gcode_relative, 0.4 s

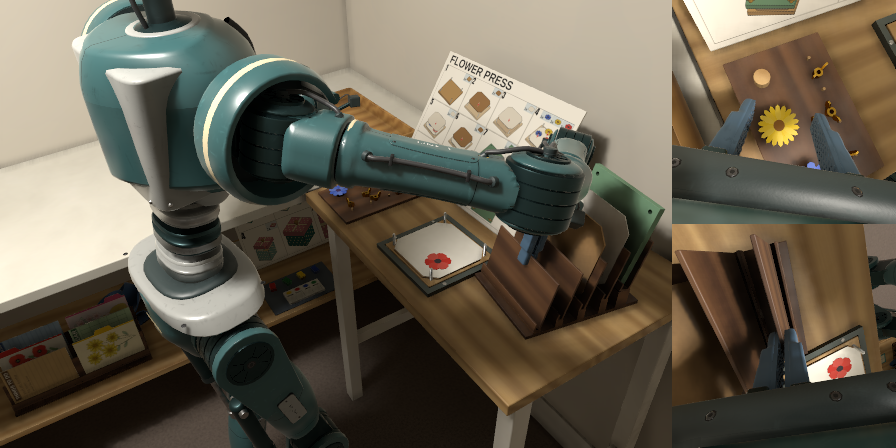R 449 -336 106, -22 8 -97, -91 34 23, 4. L 495 169 68, 42 -44 -79, -72 -69 1, 59. Base. Camera -261 -784 793, 45 66 -60, 78 -61 -9

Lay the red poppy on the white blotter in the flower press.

T1 G91 G1 X-25.6 Y-7.9 Z0.1 A-0.1 B-0.2 C3.8 S0.2
